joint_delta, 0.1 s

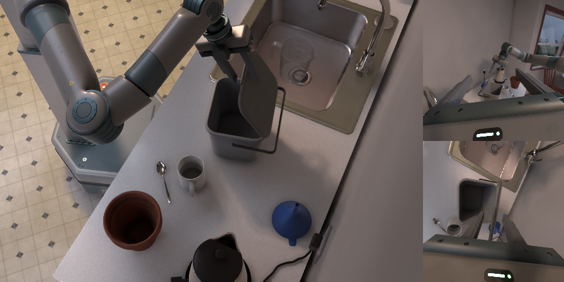R joints 80 60 -63 116 -107 95 -34, 622 -360 331, 40 -2 -92, 91 -8 40, 54. L joints 45 24 -8 125 -87 72 1, 537 54 515, 21 -98 -7, -96 -22 18, 128. Torso joints 885. Camera 644 -1118 1390, -7 47 -88, 99 12 -2

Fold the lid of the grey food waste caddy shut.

R453551499600457456550500 L500500500499500500499500
